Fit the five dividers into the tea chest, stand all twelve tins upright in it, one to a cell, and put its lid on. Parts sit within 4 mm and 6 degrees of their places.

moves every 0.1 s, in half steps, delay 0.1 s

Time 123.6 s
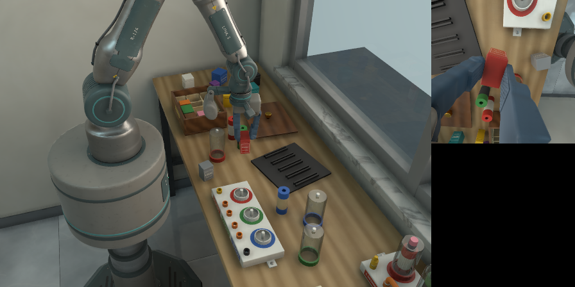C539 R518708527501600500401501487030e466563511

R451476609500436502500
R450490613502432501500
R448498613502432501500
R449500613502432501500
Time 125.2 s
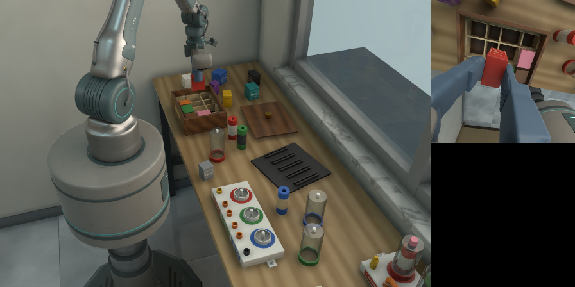C539 R481709611501600500526499404030e452576552

R497538501502496501500
R499514497
hold
hold
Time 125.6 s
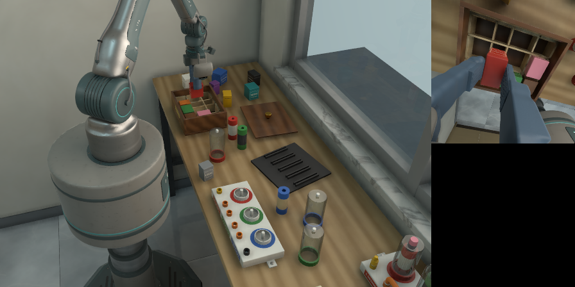C539 R480718613500600500532500405030e454581558

hold
R498518499
R501538498499500497500
R501550498
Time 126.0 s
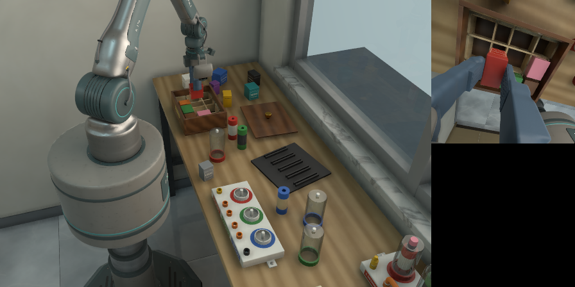C539 R480722613500600500532500405030e455583560

R501544498499500497500
R499542497
R499542497
R499542497
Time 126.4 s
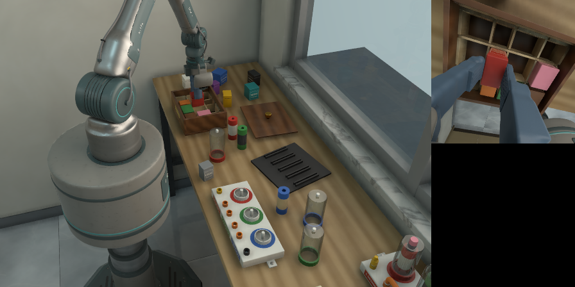C539 R480731613501600499532499405030e456587564

R498536499500500500510
R497522497500500500507
hold
R499498497
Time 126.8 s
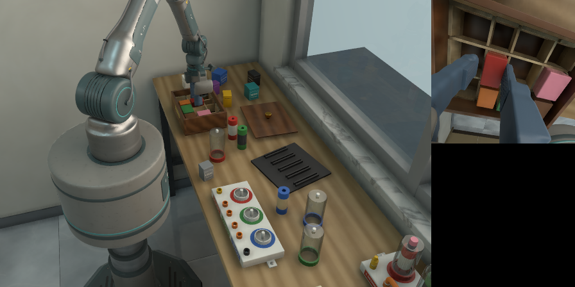C539 R480737614501600499532498405040e458592568

hold
hold
hold
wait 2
R499468497
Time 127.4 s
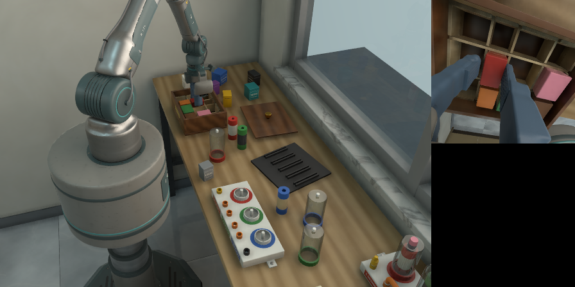C539 R480737614501600499532498405037e458592568

R503440497500500500524
R521428507502500501500
R542440518501498503500
R568464535501496503500
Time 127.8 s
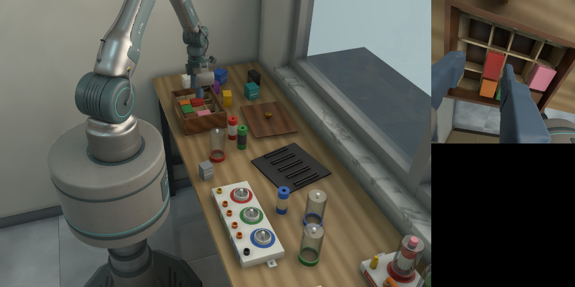C539 R483727614501600500532499405061e457587564

R585484543
R594498545500496500500
R596498546500494500500
R594498546
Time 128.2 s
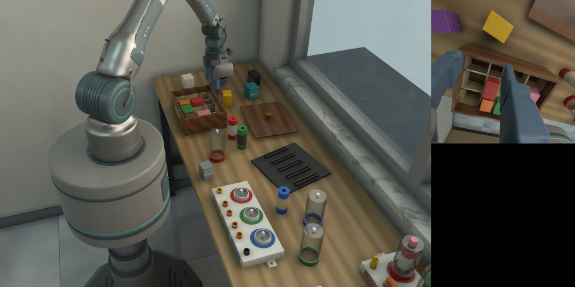C539 R500724623500600499535500406061e464592564

R593496547501496498500
R594496546503496499500
R596498546503494499500
R596498545501494498500
